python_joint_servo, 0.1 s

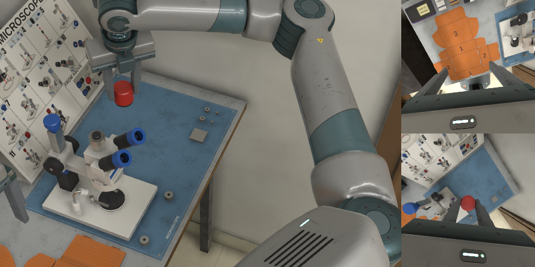R joints 99 54 -89 94 85 -95 74, 663 -406 1037, 16 -10 -98, -57 -82 -1, 43. L joints 98 18 -78 94 -81 104 -102, 589 32 1092, 0 0 -100, 0 -100 0, 128. Torso joints 685. Base. Camera 31 258 1969, 35 -54 -77, -84 -55 0
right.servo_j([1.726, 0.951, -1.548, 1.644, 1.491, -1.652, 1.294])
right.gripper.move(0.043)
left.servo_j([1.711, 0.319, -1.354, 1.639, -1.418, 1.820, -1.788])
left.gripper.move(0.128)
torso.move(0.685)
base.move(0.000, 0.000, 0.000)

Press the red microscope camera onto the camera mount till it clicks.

right.servo_j([1.777, 0.884, -1.512, 1.722, 1.546, -1.733, 1.443])
right.gripper.move(0.033)
